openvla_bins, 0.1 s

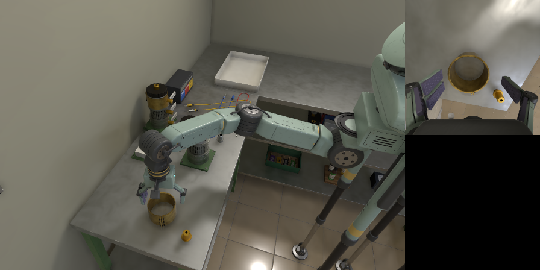R -128 212 879, -1 75 67, 100 5 -4, 113. Base. Camera 822, 3 -75 -66

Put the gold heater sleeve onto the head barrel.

127 129 128 129 125 126 241 128 128 128
